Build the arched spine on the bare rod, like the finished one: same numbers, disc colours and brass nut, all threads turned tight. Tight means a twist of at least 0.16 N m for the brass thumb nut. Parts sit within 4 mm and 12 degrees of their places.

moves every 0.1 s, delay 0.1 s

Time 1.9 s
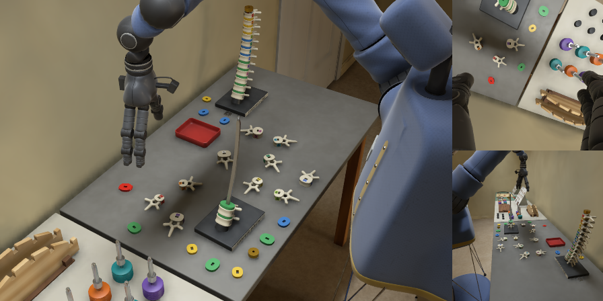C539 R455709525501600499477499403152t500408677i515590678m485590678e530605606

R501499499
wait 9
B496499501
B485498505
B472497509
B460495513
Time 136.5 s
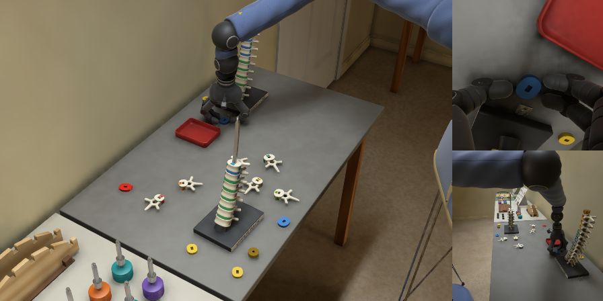C539 R504800664499599514401496516038t500469659i515529660m485530660e596667687

Rt500504500i500496500m500496500
Rt500512500i500488500m500488500
hold
Rt500499500i500500501m500501500
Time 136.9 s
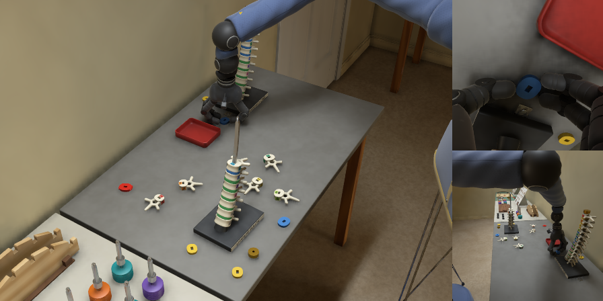C539 R504800664499599514401496516026t500475659i515524659m485524660e596667688

Rt500500498i500500499m500500498
hold
Rt500504498i500498499m500497499
R501498499m500497500
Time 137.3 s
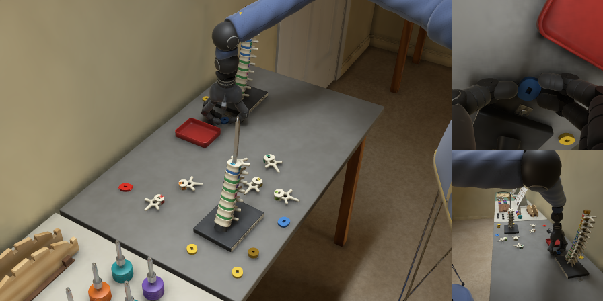C539 R504800664499599514401496516025t500476657i515523659m485523659e596667687

Rt500503499i500497500m500496500
Rt500503499m500496499
hold
R501497499
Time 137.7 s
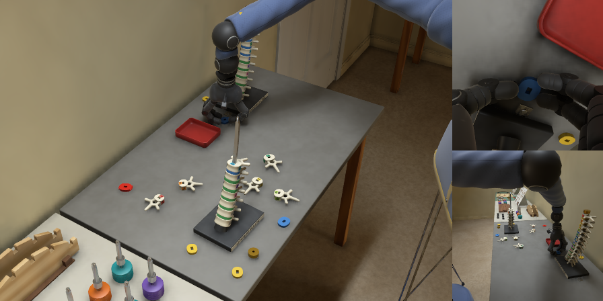C539 R504800664499599514401497516023t500477658i515522659m485523660e596667687

R501490499
R501480498
R501466492500497500500
R502456484500494500500e502483500
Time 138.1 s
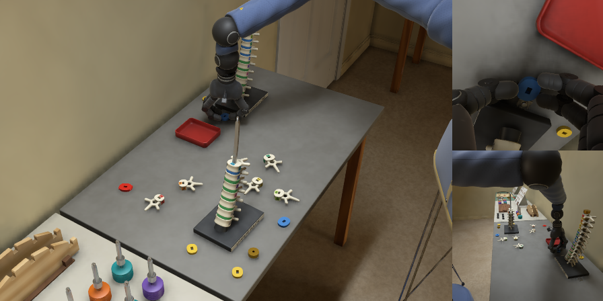C539 R504794664499599514401496515023t500477658i515522659m485523660e597666688

R502453472500490500500e500479498
R503454461500486499500t500504499i500497499m500495498e494480494
R504455455501483499500t500505499i500496499e493480493
R503456453500483499500t500505498e493481493
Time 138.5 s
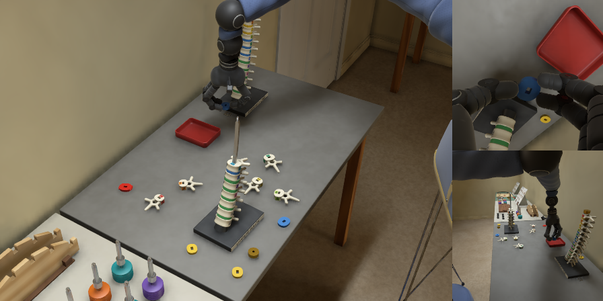C539 R504774650496599514400496498023t500477658i515521659m485523660e598657688

R503457453500483499500t500506498m500494498e491480491
R503457453500482499500
R503456452500482499500
R503456452499483499500
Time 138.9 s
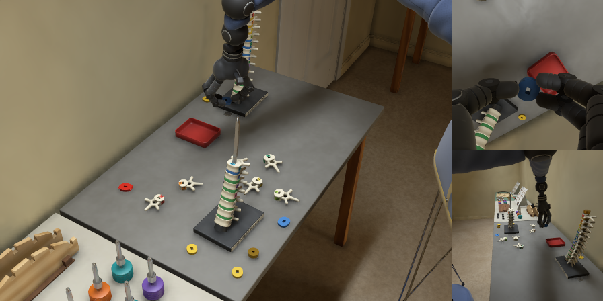C539 R505756630492599512404496471022t500477659i515520659m485523660e595647684

R503456453499483499500e489477486
R503457453500483499500e488475484
R503457452500482499500e486477482
R502457453500482499500e487477482
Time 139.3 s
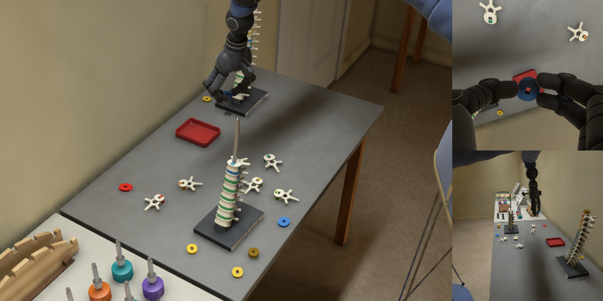C539 R505737610490599510415496447022t500477659i515520659m485523660e590636678

R503458454499483500500e488476480
R503459453499484500500e490472479
R503462453499484499500e493458473
R503466453500484499500e498446467
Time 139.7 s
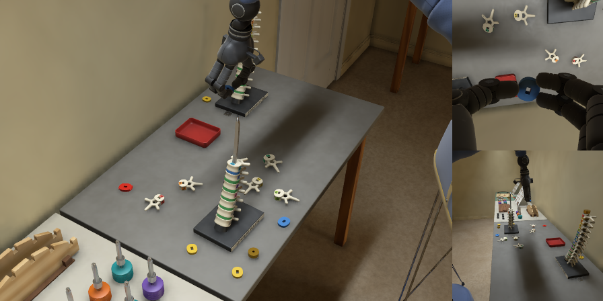C539 R506719589487599506432496427022t500477659i515520659m485523660e584624668

R503470454500484500500e502443463
R503475454500484500500i500499500e504447462
R503482455499486499500i500498500m500493497e498465467
R503488456499487499500t500506497e490485475
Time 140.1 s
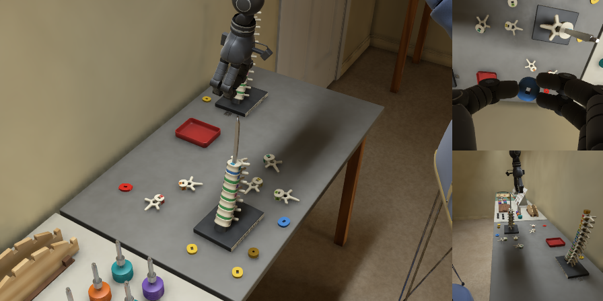C539 R506707569487599504452497412022t500477659i515520659m485523660e584598651

R502494455499487500500i500498499e486494478
R502498457499488500500e485497478
R502499467499491500500t500505497
R502498478499494500500t500504498i500499500m500494498
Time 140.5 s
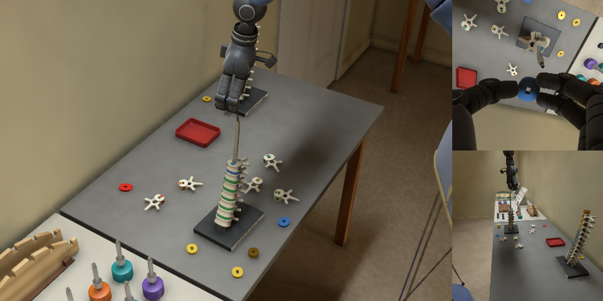C539 R507706551487599501469497405022t500477659i515520659m485523660e578592639

R502498488500497500500
R502498494500498500500
Rm500494497
hold
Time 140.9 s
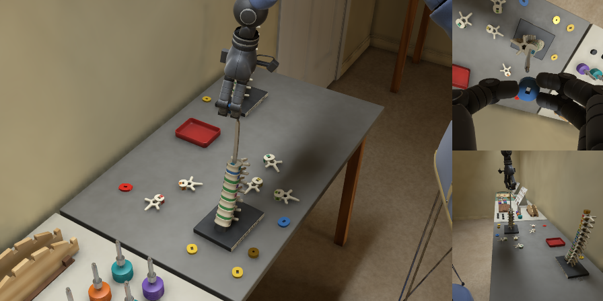C539 R507705546487599500473496404022t500477659i515520660m485523660e576592635

hold
R503499498501504499500
R507499497502507497500
R509501496502507496500
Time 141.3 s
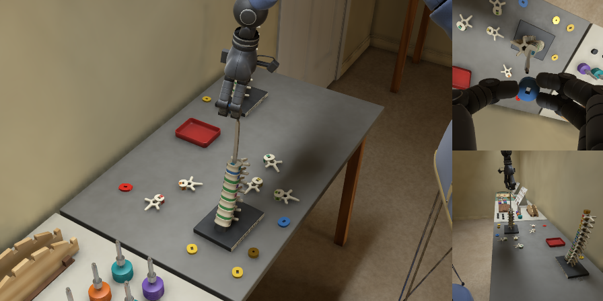C539 R508705546489599501470497405022t500477659i515520660m485523660e575592635

R509503497502506497500
R507504498501504498500
R505505498500502498500
R503505499
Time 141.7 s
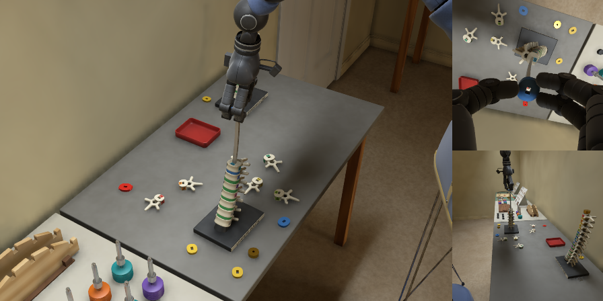C539 R511707545493600503462501407022t500477659i515520660m485523660e573592632

R502505499e498502500
R501505499
R501505498
R501507499500500501500
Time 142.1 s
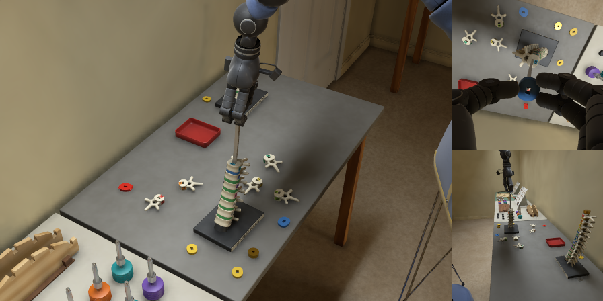C539 R511710545494600503462501407022t500477659i515520660m485523660e572593631

R501509499499500501500
R501511499499500501500
R501513499499500502500
R501519498498500504500
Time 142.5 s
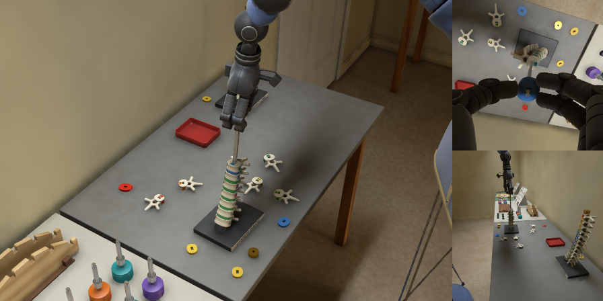C539 R511715545492600502462499407022t500477659i515520660m485523660e571595633

R501524498497500506500e496516512
R500530498497500509500e495519512
R500533497497501510500e493522512
R500535496497501509500e491526512
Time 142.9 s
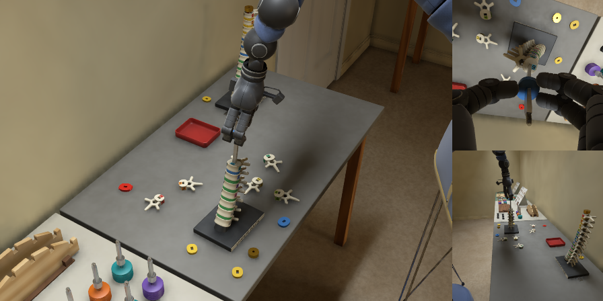C539 R511727545482598499462492408022t500477659i515520660m485523660e569601637

R500534496496500508500e492527512
R499531496496500506500
R499524496496500504500
R500515497
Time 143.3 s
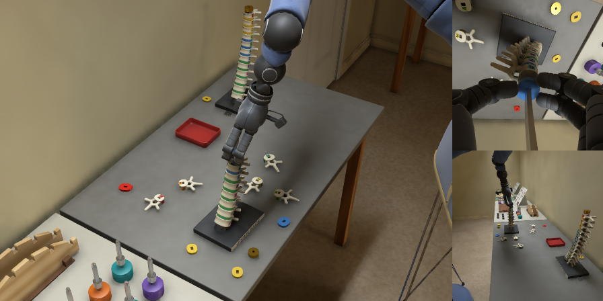C539 R510742543472596494462484409022t500477659i515520660m485522660e565612641

R500507498t500503498m500496498
Rt500501500i500499500m500499500
Rt500499500i500501500m500501500
R501499499t500498500i500503500m500502500
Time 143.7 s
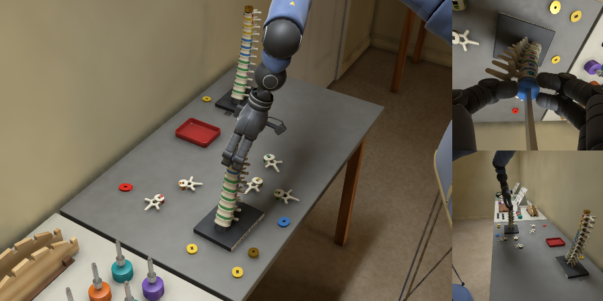C539 R510745543471595493463482409022t500477659i515520660m485522660e564616642

Rt500496500i500504500m500504500
Rt500495500i500507500m500505500
hold
Rm500502500
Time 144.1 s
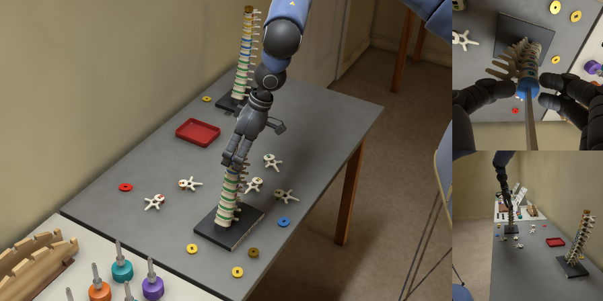C539 R510745543471595493463482409031t500472659i515525660m485526660e564616642

hold
hold
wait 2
R503492499t500497500i500503500m500503500
R507484499
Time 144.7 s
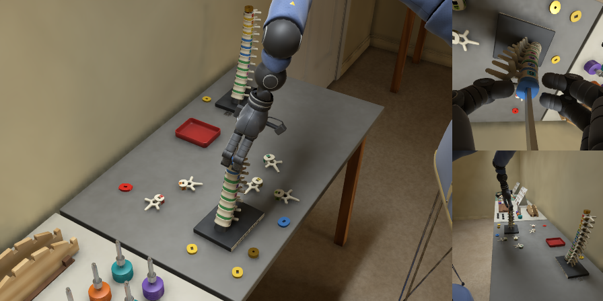C539 R510745543471595493463482409034t500471659i515528660m485528660e564616642

R517475497i500502500m500502500e512484504
R526472497500501500500t500497500i500503500m500503500e515479503
R535484504500502500500
R539503515501503500500
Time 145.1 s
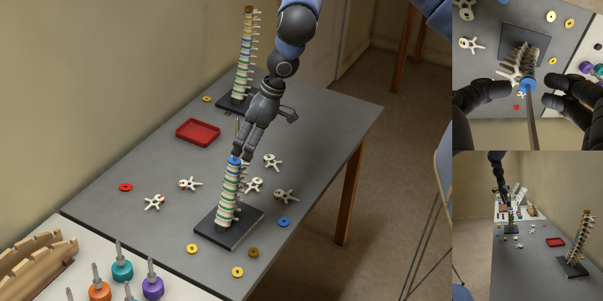C539 R518735543470595493462481409041t500468659i515531660m485531660e569609643

R531518532501503499500e515514529
R520525544500503499500e521522541
R514527549500503499500e525528546
R513527549501503500500e526529544
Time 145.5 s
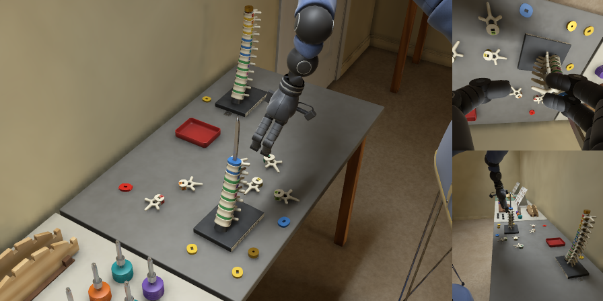C539 R530743558471595494458482411043t500466659i515532660m485532660e576613655

R511527546501504500500e526529539
R510526543501505499500e526538540
R509528540502507499500e522546538
R508529539502509499500e519538528
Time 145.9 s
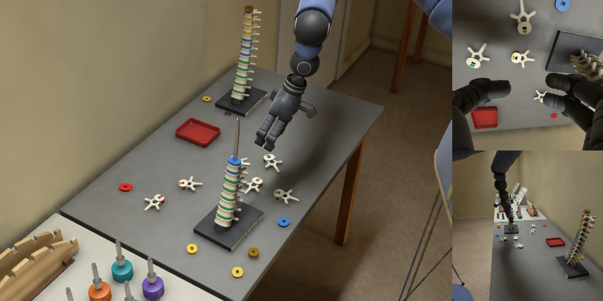C539 R535756579471596497452483414043t500466659i515532660m485532660e588627673

R507530535502512499500e514526519
R507530531502514499500e509521513
R506531527502517499500e501519506
R504532523502520498500e493520500
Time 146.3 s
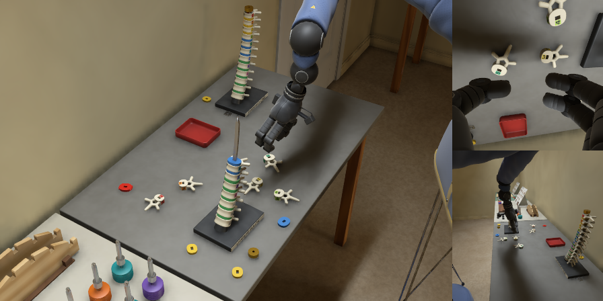C539 R538770594473596504436485425043t500466659i515532660m485532660e594640682

R504533521502521497500e491531501
R504532520502521498500e492532501
R504525515502516498500e493522499
R503516509501510499500e497512500
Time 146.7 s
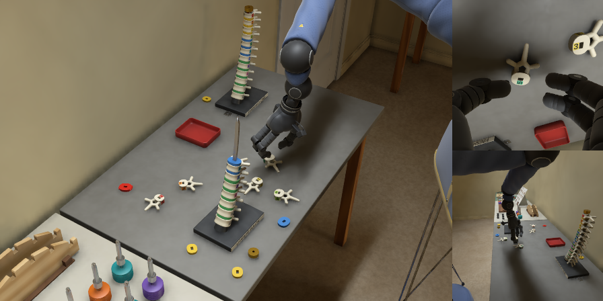C539 R540785604480597514415490448043t500466659i515532660m485532660e591651682

R502506504501506500500e499506501
R501500501501502500500
hold
hold
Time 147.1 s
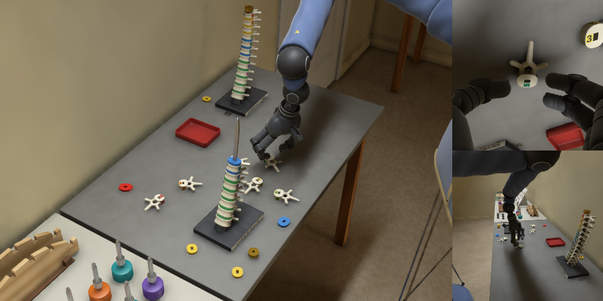C539 R541788606482597516412491454043t500466659i515532660m485532660e589653681

R500503500500502500500
R499507503500505500500
R497513505500507500500
R496516506500507500500
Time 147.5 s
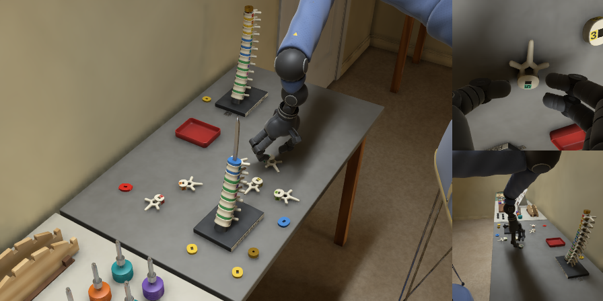C539 R540791608483597517409492458043t500466659i515532660m485532660e588655681

R497516504500504500500
R498514503
R499510501500500501500
R500505500
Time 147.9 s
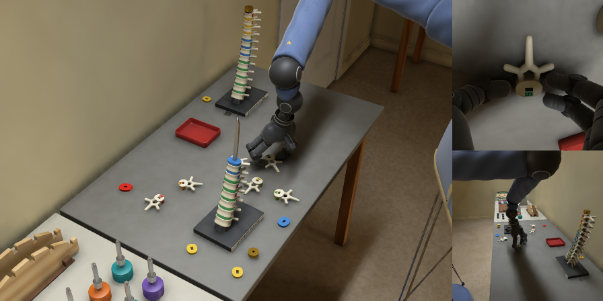C539 R539798610484597518407492463043t500466659i515532660m485532660e587659681

R500501499
hold
Rt500506501i500496500m500496500
Rt500512501i500488500m500488500
Rt500504499i500498499m500498499
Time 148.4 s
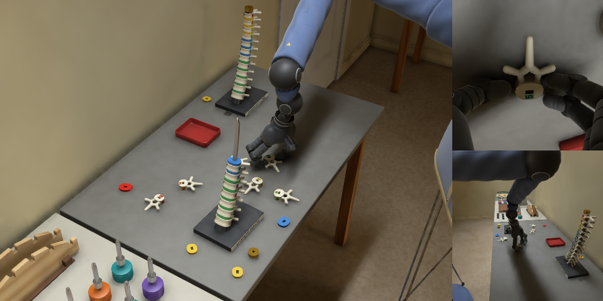C539 R539799610484597518407492463042t500467658i515532660m485532660e587660681

Rt500504498i500497498m500497498
Rt500505497i500497498m500497497
hold
Rt500503500i500497500m500497500
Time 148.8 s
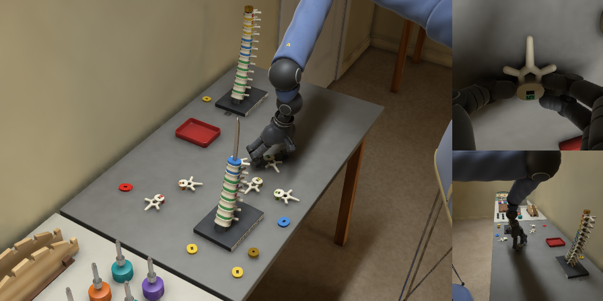C539 R539800610484597517407491463030t500474657i515527658m485526659e587661681

hold
Ri500496500
R501498500
R501491500t500503499m500497499
R501481498
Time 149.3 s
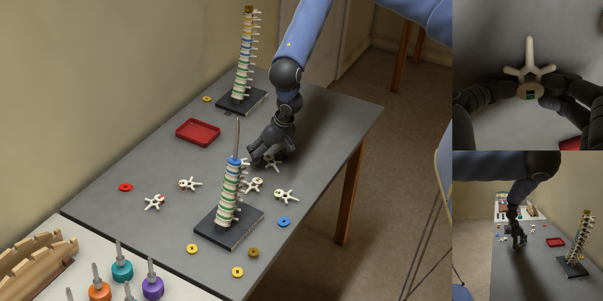C539 R539799610484597517407491463028t500475657i515526660m485525659e587661681

R499466494501496500500
R498454489501491500500e507475502
R494448481500484500500t500504499i500496499m500496499e507471500
R491448474500477500500t500505499i500495499e505473497
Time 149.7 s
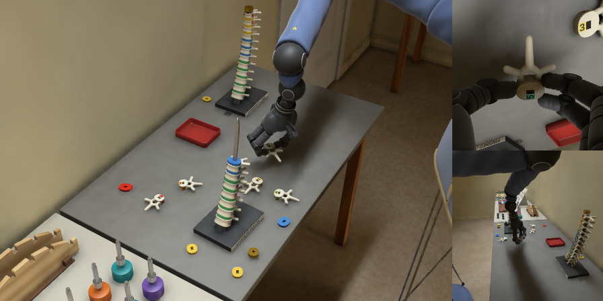C539 R538783607482597516412491454028t500475657i515526660m485525659e589653682

R489448469501472500500i500494498m500495498e504474497
R488447468501471500500t500506498e504474496
R489447468500471499500m500495498e505473495
R489447468500471499500
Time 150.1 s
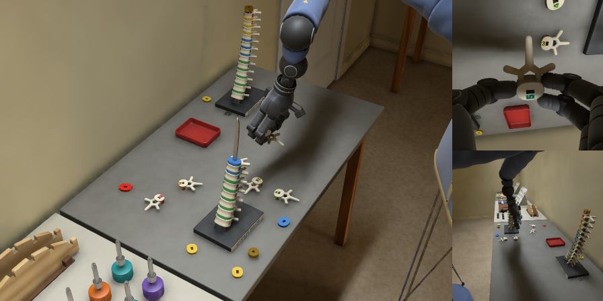C539 R532760594477597508438491422027t500475658i515526660m485524659e591640680

R488447468500471500500
R488448468500471500500e505478495
R488448468500471500500e504476493
R488447467500471500500e503477492
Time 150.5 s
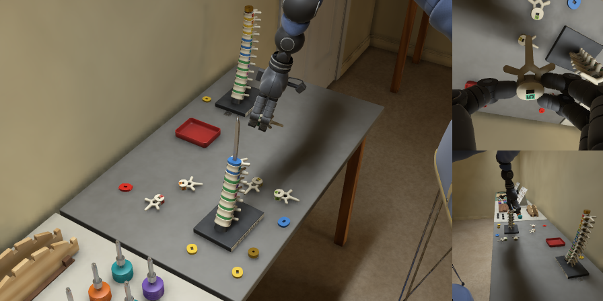C539 R526737580476597497479491403027t500475658i515526660m485524659e592628676

R488448467500471499500e500479490
R488450467500471499500e498479488
R487454466500471500500e495480486
R487458466500472500500e491482483
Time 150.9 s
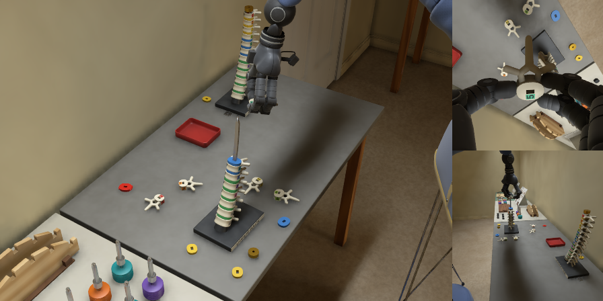C539 R520715565480597487523491403027t500475658i515526660m485524659e591616670

R486465463500472500500e486484479
R485474461499473500500e482487475
R485489460499476500500e477494473
R486503462500480500500e474499473
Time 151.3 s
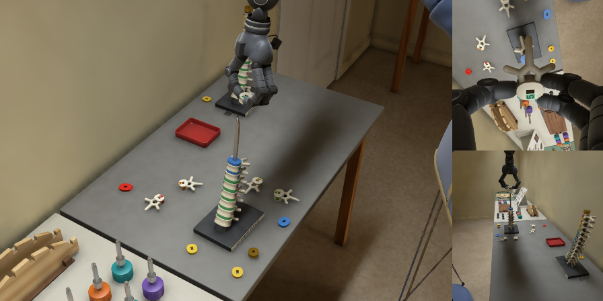C539 R513702549488597479561491421027t500475658i515526660m485524659e584608659

R489507471500486500500
R494505481500491500500
R498502490499495501500
R500500495499498501500t500504499i500495498m500497499
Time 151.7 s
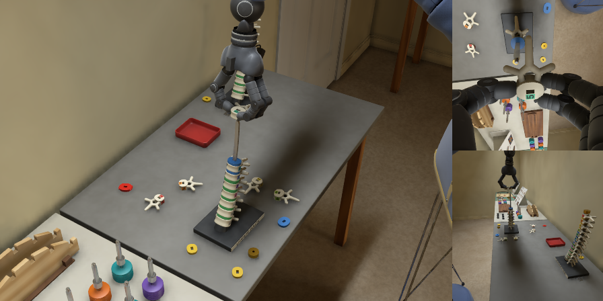C539 R509705538493597477575491435027t500475658i515526660m485524659e575607649

R501499497
hold
hold
hold
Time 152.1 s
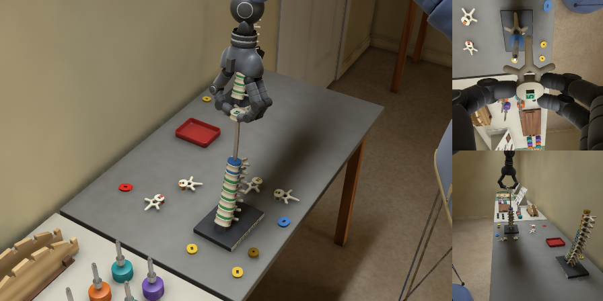C539 R509705537492597477576490436027t500475658i515526660m485524659e574607649

hold
R501499506502500499500
R501500512504500498500
R502502514505500498500
R503504514504501498500
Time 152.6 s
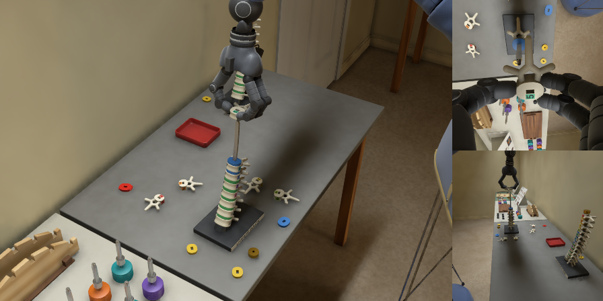C539 R509705540494598479576491435027t500475658i515526660m485524659e574607648

R502505511503501498500
R501505507
R501505502
R501505499
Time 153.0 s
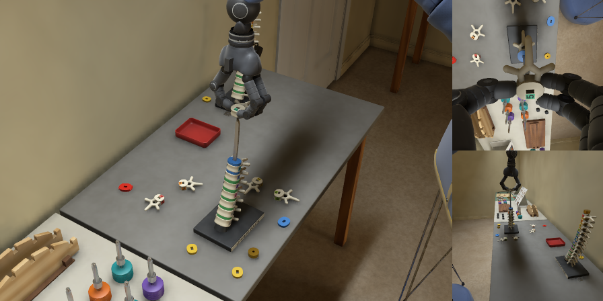C539 R509708545496598483575492434027t500475658i515526660m485524659e574607649

R501505498
R501505499
R501507499
R501509499
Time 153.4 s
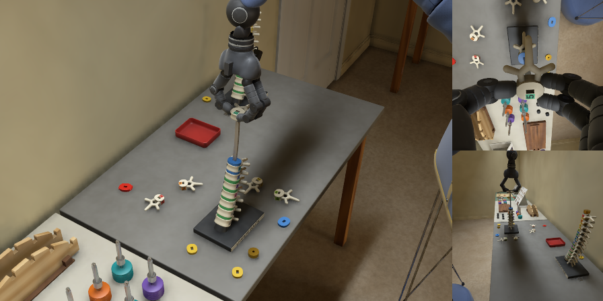C539 R509711546496599483575492434027t500475658i515526660m485524659e574608649

R501511499499500501500
R501513498498500502500e502512506
R501517498497500502500
R501521499496500503500
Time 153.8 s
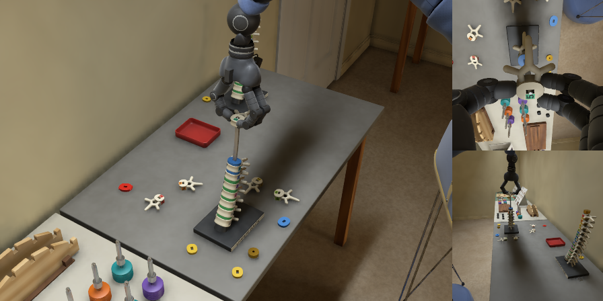C539 R509716546495598482575492434027t500475658i515526660m485524659e573612651

R500526499494500504500
R500532498493500504500
R499533497493500504500e502531520
R499531496494500504500t500505498i500494498m500496498e502528517
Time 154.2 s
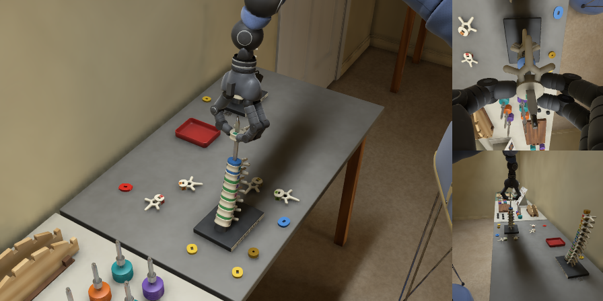C539 R509728545490596474576490435027t500475658i515526660m485524659e574623658

R499527496495500504500t500506498m500495498e502526515
R500522496496500503500t500505498m500496498
R500514497t500504498i500495498
R500508498t500503499i500496499m500498499
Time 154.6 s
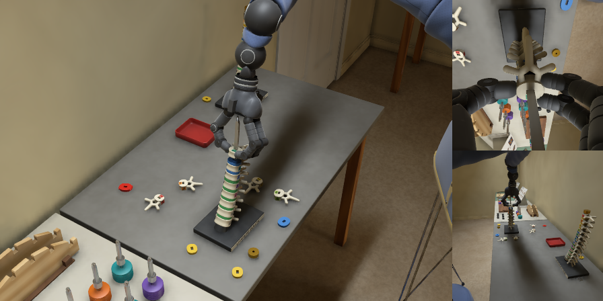C539 R508741544485593467576490436027t500475658i515526660m485524659e574633663

R501502499499500500500t500501500i500499500m500499500
Rt500499500i500501500m500501500
R501499499t500498500i500502500m500502500
Rt500497500i500504500m500503500
